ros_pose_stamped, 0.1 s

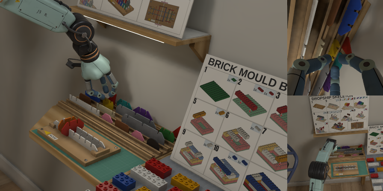R 609 169 835, 42 21 -88, 83 30 47, 16, tips 0 -16 147, 14 8 147, -14 8 147. Base. Camera 338 -958 1322, 31 87 -39, 95 -29 10
pose: {position: {x: 0.6089, y: 0.1695, z: 0.8347}, orientation: {x: 0.552, y: 0.798, z: 0.212, w: 0.115}}
gripper: {position: 0.0158}
thumb: {thumb_x: 0.0000, thumb_y: -0.0163, thumb_z: 0.1469}
index: {index_x: 0.0135, index_y: 0.0076, index_z: 0.1468}
middle: {middle_x: -0.0139, middle_y: 0.0078, middle_z: 0.1467}
base: {forward: 0.0000, left: 0.0000, turn_left: 0.000}

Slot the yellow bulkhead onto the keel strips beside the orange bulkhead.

pose: {position: {x: 0.6179, y: 0.1779, z: 0.8339}, orientation: {x: 0.510, y: 0.821, z: 0.220, w: 0.132}}
gripper: {position: 0.0155}
index: {index_x: 0.0141, index_y: 0.0079, index_z: 0.1461}
middle: {middle_x: -0.0130, middle_y: 0.0076, middle_z: 0.1465}
base: {forward: -0.0001, left: 0.0001, turn_left: 0.000}
